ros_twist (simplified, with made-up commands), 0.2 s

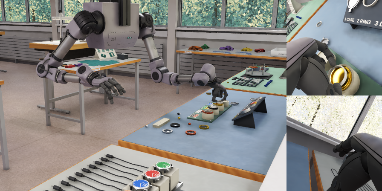R 363 -300 190, 61 13 -78, 79 -16 59, 96, tips 15 -12 123, 26 105 124, 5 106 125, -16 106 122, -40 102 103. L 502 399 56, 0 0 -100, -14 -99 0, 22, tips 15 -20 108, 23 -70 110, 5 -44 67, -12 -41 60, -27 -38 54. Base. Camera 1444 -1272 563, -66 71 -24, 73 68 1

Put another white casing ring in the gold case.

right_twist: {linear: {x: 0.000, y: 0.000, z: 0.000}, angular: {x: 0.00, y: 0.00, z: 0.00}}
right_gripper: {position: 0.096}
right_thumb: {thumb_x: 0.000, thumb_y: 0.000, thumb_z: 0.000}
right_index: {index_x: 0.000, index_y: 0.000, index_z: 0.000}
right_middle: {middle_x: 0.000, middle_y: 0.000, middle_z: 0.000}
right_ring: {ring_x: 0.000, ring_y: 0.000, ring_z: 0.000}
right_little: {little_x: 0.000, little_y: 0.000, little_z: 0.000}
left_twist: {linear: {x: 0.001, y: 0.000, z: -0.026}, angular: {x: 0.00, y: 0.00, z: 0.00}}
left_gripper: {position: 0.007}
left_thumb: {thumb_x: 0.000, thumb_y: 0.000, thumb_z: 0.000}
left_index: {index_x: 0.000, index_y: 0.000, index_z: 0.000}
left_middle: {middle_x: 0.000, middle_y: 0.000, middle_z: 0.000}
left_ring: {ring_x: 0.000, ring_y: 0.000, ring_z: 0.000}
left_little: {little_x: 0.000, little_y: 0.000, little_z: 0.000}
cmd_vel: {linear: {x: 0.000, y: 0.000}, angular: {z: 0.00}}
